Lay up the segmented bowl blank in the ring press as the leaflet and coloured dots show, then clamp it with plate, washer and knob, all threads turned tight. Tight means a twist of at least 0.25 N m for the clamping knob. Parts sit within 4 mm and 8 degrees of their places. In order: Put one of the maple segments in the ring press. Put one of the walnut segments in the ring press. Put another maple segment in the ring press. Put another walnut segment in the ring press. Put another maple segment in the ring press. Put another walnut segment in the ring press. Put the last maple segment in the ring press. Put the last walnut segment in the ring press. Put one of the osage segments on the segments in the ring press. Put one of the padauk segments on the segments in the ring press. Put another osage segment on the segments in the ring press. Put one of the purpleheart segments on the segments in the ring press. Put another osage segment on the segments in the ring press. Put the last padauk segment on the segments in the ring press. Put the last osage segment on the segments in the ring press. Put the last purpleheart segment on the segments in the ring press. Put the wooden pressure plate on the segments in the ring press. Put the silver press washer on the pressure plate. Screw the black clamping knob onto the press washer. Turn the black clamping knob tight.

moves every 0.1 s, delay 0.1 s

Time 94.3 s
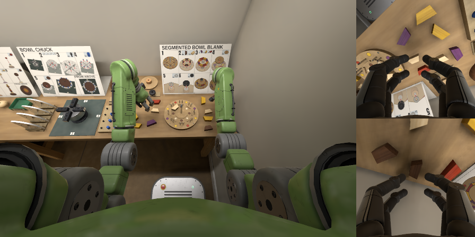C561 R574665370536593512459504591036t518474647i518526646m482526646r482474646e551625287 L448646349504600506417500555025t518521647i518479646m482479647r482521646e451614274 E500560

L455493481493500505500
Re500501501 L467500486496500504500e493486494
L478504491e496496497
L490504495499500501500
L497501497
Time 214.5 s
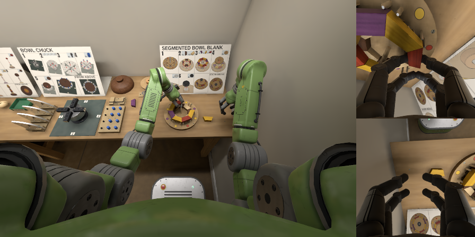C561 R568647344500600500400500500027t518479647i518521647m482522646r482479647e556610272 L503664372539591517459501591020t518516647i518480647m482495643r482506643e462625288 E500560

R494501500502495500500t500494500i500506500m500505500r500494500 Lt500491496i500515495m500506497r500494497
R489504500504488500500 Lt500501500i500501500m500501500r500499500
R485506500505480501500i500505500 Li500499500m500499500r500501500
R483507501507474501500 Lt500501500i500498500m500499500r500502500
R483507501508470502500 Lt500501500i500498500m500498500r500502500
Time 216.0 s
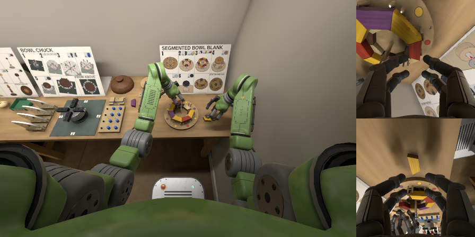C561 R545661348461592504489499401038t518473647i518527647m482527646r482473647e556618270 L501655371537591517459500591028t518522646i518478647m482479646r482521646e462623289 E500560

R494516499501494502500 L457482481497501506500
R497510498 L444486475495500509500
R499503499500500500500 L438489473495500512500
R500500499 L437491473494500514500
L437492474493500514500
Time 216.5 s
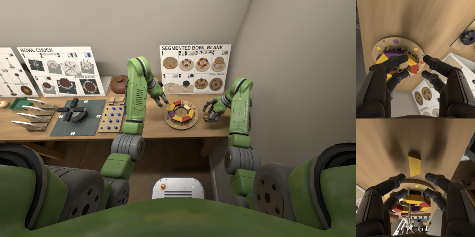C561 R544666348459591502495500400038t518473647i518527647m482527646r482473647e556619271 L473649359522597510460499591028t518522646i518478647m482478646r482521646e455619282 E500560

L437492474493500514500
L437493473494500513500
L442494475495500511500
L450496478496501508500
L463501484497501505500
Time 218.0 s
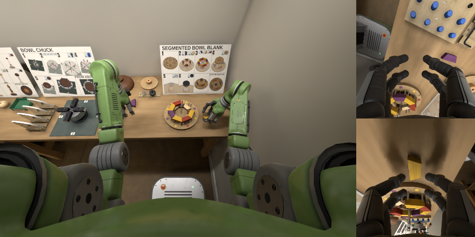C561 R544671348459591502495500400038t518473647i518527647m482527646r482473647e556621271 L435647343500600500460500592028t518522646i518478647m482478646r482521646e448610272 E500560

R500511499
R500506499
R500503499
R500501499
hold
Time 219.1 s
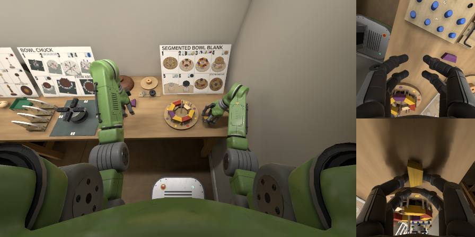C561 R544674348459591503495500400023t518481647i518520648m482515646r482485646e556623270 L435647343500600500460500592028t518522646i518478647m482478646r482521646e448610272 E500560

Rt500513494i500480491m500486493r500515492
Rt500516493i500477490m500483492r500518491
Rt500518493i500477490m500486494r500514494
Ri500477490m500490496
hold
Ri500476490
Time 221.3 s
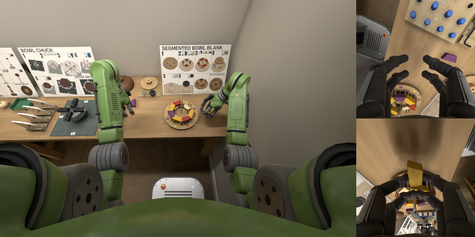C561 R533656356460592508482500402020t518482646i518518646m482506642r482495642e554619276 L435647344500600500460500592028t518522646i518478647m482478646r482521646e448609271 E500560

R451493534500515500500
R453499533500513501500
R458501529501511501500
R467504523501508501500
R478507515
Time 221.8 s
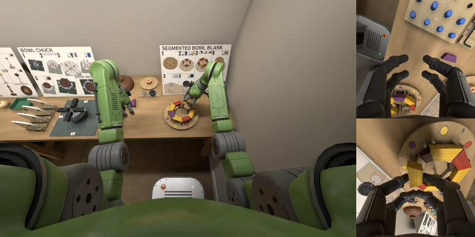C561 R511657371462591514464499407020t518482646i518518646m482506642r482495642e546618287 L435647343500600500460500592028t518522646i518478647m482478646r482521646e448609271 E500560

R488507508
hold
hold
R501499499501500500500
hold
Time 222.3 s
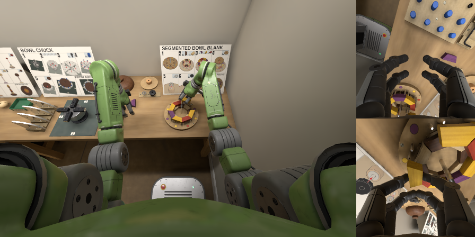C561 R509658373462591515464500407020t518482646i518518646m482506642r482495642e544618289 L435647343500600500460500592028t518522646i518478647m482478646r482521646e448609271 E500560

R500502499e500506502
R501506499501500501500e501508501
R501507498e501506499
R500504497e500502497
R500505496
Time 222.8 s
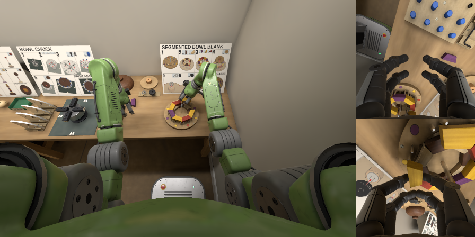C561 R509660372461591516464501407020t518482646i518518646m482506642r482495642e545620288 L435646343500600500460500592028t518522646i518478647m482478646r482521646e448608271 E500560

R499505496
R499505497
R499506499
R500506499
R500505499
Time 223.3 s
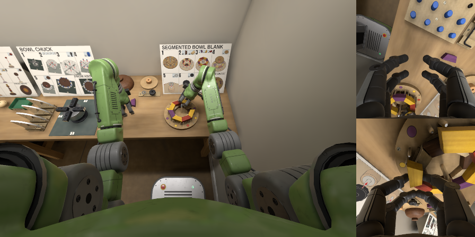C561 R509663372461591516464501407020t518482646i518518646m482506642r482495642e545621287 L435646343500600500460500592028t518522646i518478647m482478646r482521646e448608271 E500560

R500503499
hold
hold
Rt500513496i500482493m500493497r500507497 L498501507501495499500t500503500i500497499m500497500r500504500
Rt500504499i500494498m500497499r500502499 L496504516502489497500t500505500i500495499m500495500r500506500
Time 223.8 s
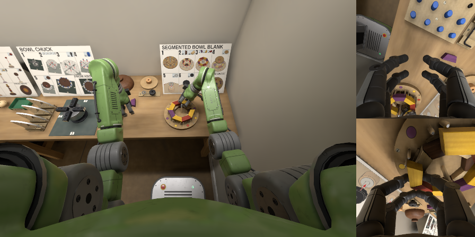C561 R509663372461591516464501407020t518482647i518518646m482507642r482495642e545621287 L435646346501600501455500589030t518523646i518477647m482477646r482523646e447609272 E500560

Rt500499500i500501500m500501500r500499500 L494507524504481495500t500505500i500495500m500495501
Ri500501500m500501500r500499500 L493508528505473493500
Rt500498500i500501500m500502500r500498500 L493508529507468492500
R500499499t500498500i500502500m500502500r500498500e500499501 L492508529509465492500e492522512
R500496499t500497500i500502500m500502500r500498500 L493508528511464494500
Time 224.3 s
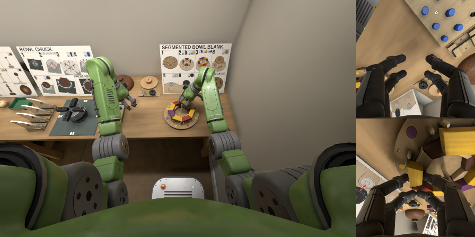C561 R509663372461591516463501407026t518479647i518522647m482509643r482492642e545620286 L431651361510598515416500554038t518527646i518473647m482473647r482527646e443617281 E500560

R501492499t500499500m500502500 L494508527511463495500
R501488499i500500499m500506502r500493502 L495509527512463496500
R501485499i500499500m500509503r500490503 L495512528512464497500
R502481498m500509503r500490503 L495516528511468499500
R507478496499500499500m500507502r500492502 L496518525510474500500
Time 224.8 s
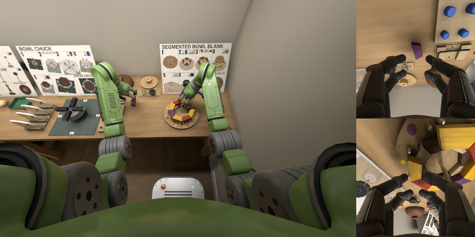C561 R509655371461591516464501407027t518479647i518522647m482518645r482482645e545618287 L428657377498593536400500495038t518527646i518473647m482473647r482527646e444627283 E500560

R519478489498500496500 L497520517507484501500
R532478481497500493500m500503501r500497501 L499519508504493501500
R542481475496500490500 L500511502
R548485473495500488500 L501503499501499500500
R550488472494500487500
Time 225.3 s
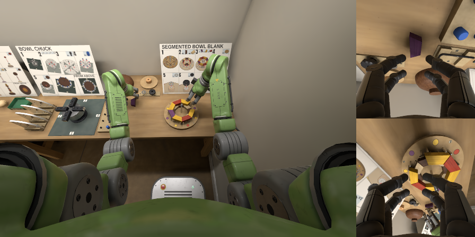C561 R529646361476596511463501407027t518478647i518521647m482521647r482479646e548613283 L427664381494591541401500484038t518527646i518473647m482473647r482527646e445630283 E500560

R550489472494500486500
R550489472494500486500 L500500499
R550490473494500487500
R546495475494499489500e507487486
R540500477496499491500e506497488
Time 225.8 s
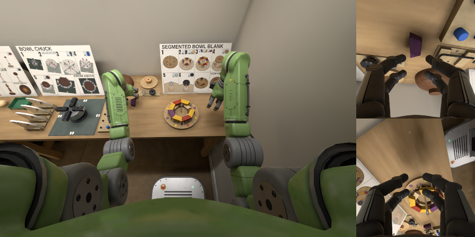C561 R552642348495600503463501407027t518478647i518521647m482521647r482479646e553605274 L427664381493591541401500484038t518527646i518473647m482473647r482527646e445630283 E500560

R527507484497500495500e504506492 Le500499501
R515512491
R506510496499500499500
hold
R500500499
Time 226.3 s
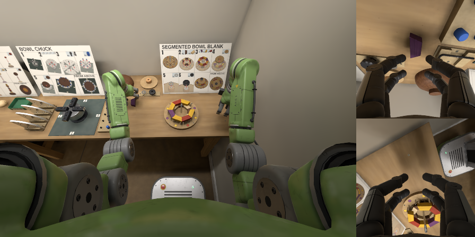C561 R560645344500600500463500407027t518478647i518521647m482521647r482479646e554608271 L427664381493591541401500484038t518527646i518473647m482473647r482527646e445630283 E500560

hold
L500500499
L500509500500501500500
L500517500
L500517500
L500513499
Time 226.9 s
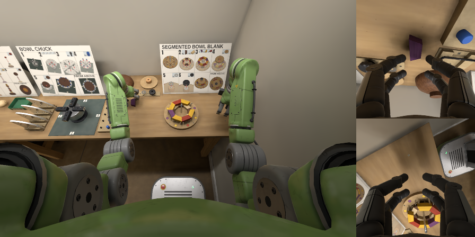C561 R560645344500600500463500407027t518478647i518521647m482521647r482479646e554608271 L426670381494591540401500485038t518527646i518473647m482473647r482527646e445631282 E500560

L500508499500500500500
L500504498
L500500499
hold
Lt500497500i500503500m500503500r500498501
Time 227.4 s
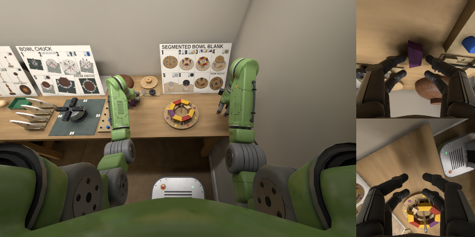C561 R560645344500600500463500407027t518478647i518521647m482521647r482479646e554608271 L426672381494591540401500485038t518527646i518473647m482473647r482527646e445632282 E500560

Lt500492500i500509500m500509500r500493501
Lt500488500i500512500m500513500r500489500
Lt500488500i500512500m500513500r500487500
Lt500499500i500503499m500503499r500496499
Lt500494497i500512495m500508496r500492496
Lt500488494i500521490m500514492r500486492
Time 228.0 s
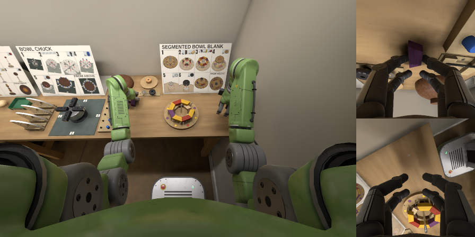C561 R560645344500600500463500407027t518478647i518521647m482521647r482479646e554608271 L426672381494591540401500485023t518519647i518480648m482485647r482516646e445632282 E500560

Lt500484493i500523490m500518491r500482492
Lt500482493i500524490m500515493r500485494
Lm500510496
hold
hold
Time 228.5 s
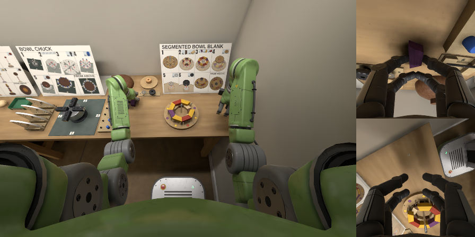C561 R560645344500600500463500407027t518478647i518521647m482521647r482479646e554608271 L426672381494591540401500485020t518518646i518482646m482495642r482506642e445632282 E500560

R501498499500506500500 L501489499
R502497499500514500500 L504478499
R504496499500523500500 L516470499500499500500
R505497499500530500500 L531469498500498500500
R506497499500536500500 L547475498500497500500
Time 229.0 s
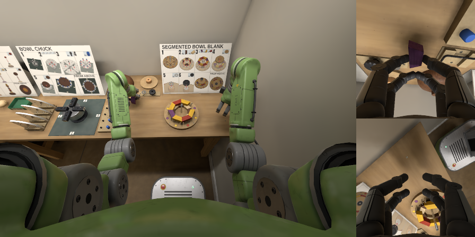C561 R562644344500600500437500423027t518478647i518521647m482521647r482479646e554609272 L433661381493591541401500484020t518518646i518482646m482495642r482506642e447629283 E500560

R506498499500538500500 L557484497499496500500
R506498499500539500500 L562490497499496500500
R506498499500539499500 L563493497500495500500
R506498499500536500500 L562494497500495500500
R506499499500530500500 L562494497500494499500
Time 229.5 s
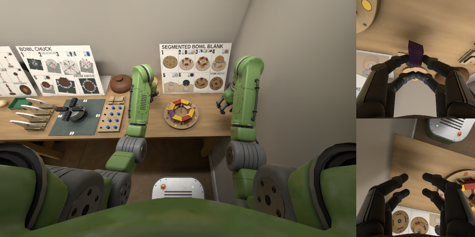C561 R564643344500600500402500481027t518478647i518521647m482521647r482479646e555609273 L465656380489591539403499475020t518518646i518482646m482495642r482506642e460627285 E500560

R508503498500519500500 L562494497500494499500
R509506498500509500500 L561494495500494500500
R506505499e502503500 L561492492500495500500
Re500500500 L560491488500495499500
L557489482500495499500
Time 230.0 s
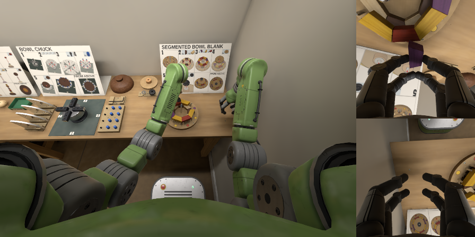C561 R568646344500600500400500500027t518478647i518521647m482521647r482479646e556610273 L500652376485591538407499464020t518518646i518482646m482495642r482506642e475622288 E500560

L554489476500496500500
L547496475500497500500
L537505478500498499500
L522514486500498499500
L508517494
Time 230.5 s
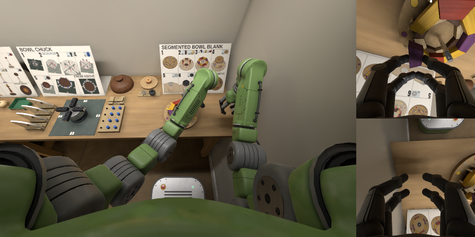C561 R567646344500600500400500499027t518478647i518521647m482521647r482479646e555610273 L519653367483591537409499459020t518518646i518482646m482495642r482506642e485620286 E500560

L501512498
hold
L499499499
hold
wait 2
L498499500
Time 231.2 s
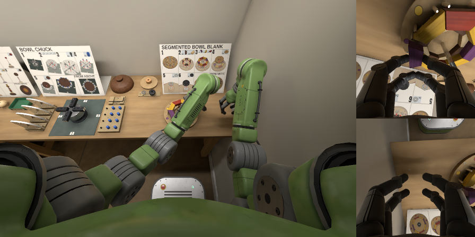C561 R567646344500600500400500499027t518478647i518521647m482521647r482479646e556610273 L520657366483591537409499459020t518518646i518482646m482495642r482506642e485622285 E500560

hold
R498499499 L498499499
hold
hold
hold
L499502499
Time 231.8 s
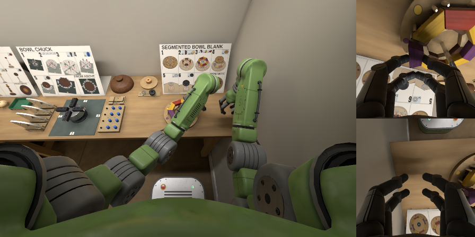C561 R567646344500600500400500499027t518478647i518521647m482521647r482479646e556610273 L520657366483591537409499459020t518518646i518482646m482495642r482506642e485622285 E500560

L498505499
L497506498
L496505497
L496504498
L496505498
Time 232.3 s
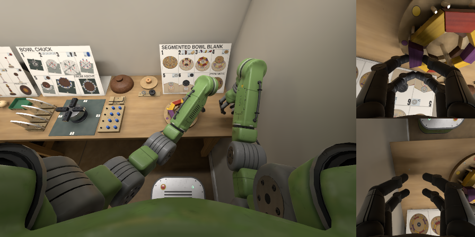C561 R567646344500600500400500499027t518478647i518521647m482521647r482479646e556610273 L519660366483591537409500459020t518518646i518482646m482495642r482506642e484623284 E500560

L497506498500500501500
L498506499
L499505499
L499504499
hold
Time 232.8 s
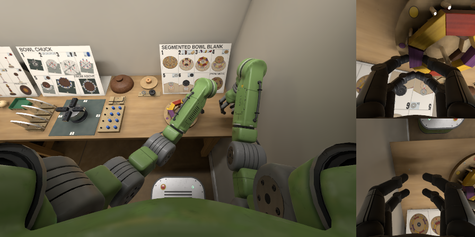C561 R567646344500600500400500499027t518478647i518521647m482521647r482479646e556610273 L518663366482591537409499459020t518518646i518482646m482495642r482506642e484624283 E500560

L500500499
hold
hold
Lt500487495i500518494m500508497r500493497
Lt500495498i500506498m500503499r500497499
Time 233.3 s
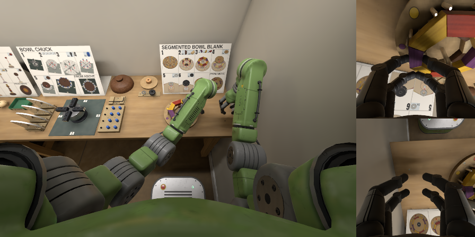C561 R567646344500600500400500499027t518478647i518521647m482521647r482479646e556610273 L518663366482591537409499459020t518518646i518482646m482495642r482506642e484624283 E500560

Lt500501500i500499500m500499500r500501500
Lt500501500m500499500r500501500
Lt500502500i500499500m500498500r500502500
Lt500502500i500498500m500498500r500502500
Lt500503500i500497500m500497500r500502500
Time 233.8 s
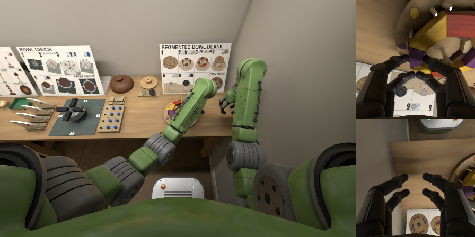C561 R567646344500600500400500499027t518478647i518521647m482521647r482479646e556610273 L518663366482591537409499459026t518521647i518479647m482492643r482508643e484624283 E500560

Lt500502500m500498500r500502500
Lt500500499i500500499m500492502r500507502
Lt500499500i500501500m500490503r500509503
Lm500490503r500509503
L499496499m500493502r500507502
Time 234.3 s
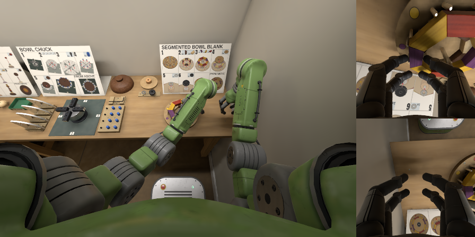C561 R567646344500600500400500499027t518478647i518521647m482521647r482479646e556610273 L518663366482591537409499459028t518522647i518478647m482483645r482517645e484624283 E500560

L499493499
L499488499r500503501
L499484499
L499479499
L497474499499501499500
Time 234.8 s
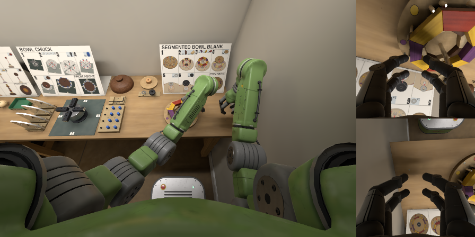C561 R567646344500600500400500499027t518478647i518521647m482521647r482479646e556610273 L518655366482591537409499460027t518522647i518478647m482479646r482521646e484622284 E500560

L491462498497503499500
L482455495496505498500m500499500
L464462490494506497500
L447475486492507497500
L437489484491509498500
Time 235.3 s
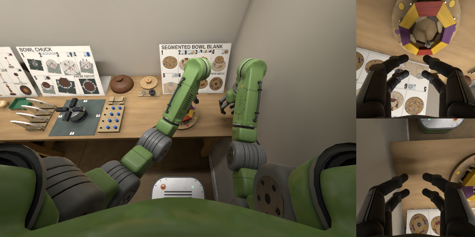C561 R567646344500600500400500499027t518478647i518521647m482521647r482479646e555610273 L502638361491595529405500470027t518522647i518478647m482478646r482521646e477617285 E500560

L434498484490509498500
L434503484490509498500
L435503483489510498500
L435503483489510499500
R500499499 L434503483490510499500
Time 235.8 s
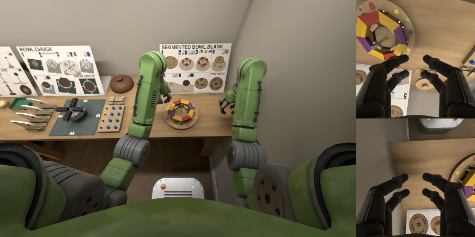C561 R567646344500600500400500499027t518478647i518521647m482521647r482479646e556610273 L468639352499599513401500487027t518522647i518478647m482478646r482521646e459614278 E500560

L434504483491509500500
L436504483491508500500
L442506484492506500500
L450509486495504501500
L466513490497503501500e491498496
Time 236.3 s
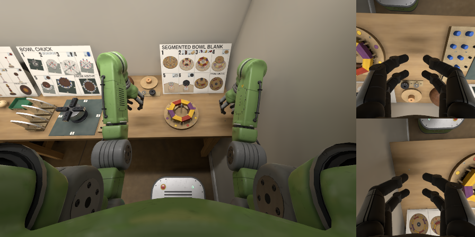C561 R568646344500600500400500499027t518478647i518521647m482521647r482479646e556610273 L441642345501600501400501499027t518522647i518478647m482478646r482521646e449607273 E500560

L480513494e495502497
L492509497e498503499
Le500503501
L500499499
hold
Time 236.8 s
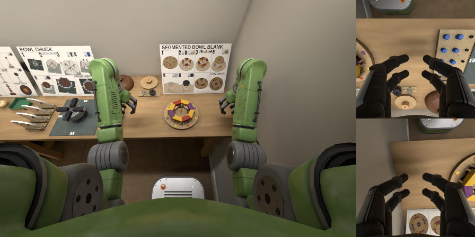C561 R567646344500600500400500499027t518478647i518521647m482521647r482479646e556610273 L435646344500600500400500500027t518522647i518478647m482478646r482521646e447608272 E500560

hold
hold
L501500499
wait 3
B503500500
B511500500
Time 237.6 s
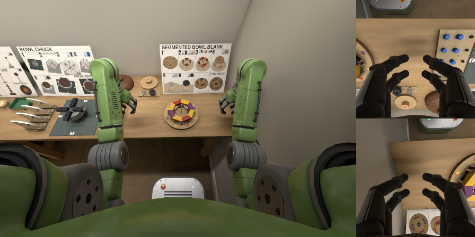C561 R567646344500600500400500499027t518478647i518521647m482521647r482479646e556610273 L435646344500600500400500500027t518522647i518478647m482478646r482521646e448608272 E500560

B523500500
B534500500
B543500500
B549500499
B550500499
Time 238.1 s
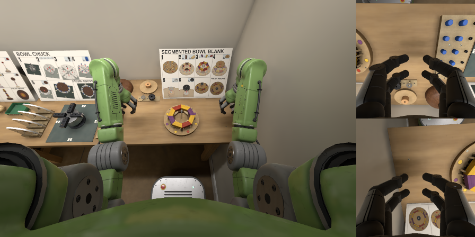C561 R567646345500600500400500499027t518478647i518521647m482521647r482479646e556611277 L435646344500600500400500500027t518522647i518478647m482478646r482521646e448609276 E500560

B548500500
B543500500
B534500500
B523500500
L500498496 B512500500
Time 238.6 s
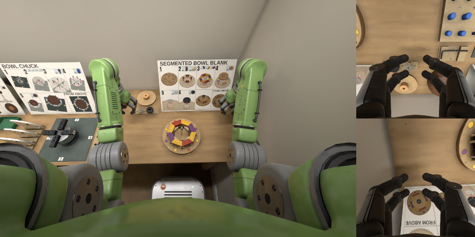C561 R567646343500600499400500499027t518478647i518521647m482521647r482479646e556610272 L435646343500600500400500500027t518522647i518478647m482478646r482521646e448608270 E500560

hold
hold
hold
hold
hold
